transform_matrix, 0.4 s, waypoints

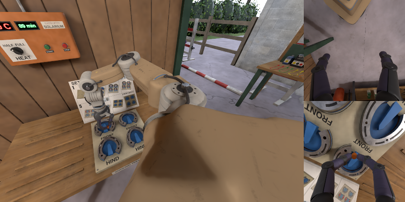R 411 -421 80, 0 0 -100, 27 96 0, 11, tips 0 -15 146, 0 13 145. L 307 313 97, 0 0 -100, -63 77 0, 126, tips 0 74 147, 0 -73 147. Base. Head -75 39. Camera 42 -83 617, 20 -75 -63, -97 -26 0
right matrix: -0.964 0.266 -0.004 0.411 0.266 0.964 0.000 -0.421 0.004 -0.002 -1.000 0.080; gripper: 0.011; thumb: 0.000 -0.015 0.146; index: 0.000 0.013 0.145
left matrix: -0.774 -0.634 0.003 0.307 -0.634 0.774 0.003 0.313 -0.004 0.000 -1.000 0.097; gripper: 0.126; thumb: 0.000 0.074 0.147; index: 0.000 -0.073 0.147
base: 0.000 0.000 0.000
head: -1.310 0.678

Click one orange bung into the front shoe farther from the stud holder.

right matrix: -0.965 0.262 0.001 0.449 0.262 0.965 -0.003 -0.401 -0.002 -0.002 -1.000 0.080; gripper: 0.000; thumb: 0.000 -0.012 0.145; index: 0.000 0.008 0.144
left matrix: -0.779 -0.626 0.005 0.307 -0.626 0.780 0.003 0.313 -0.005 -0.001 -1.000 0.097
head: -1.308 0.678
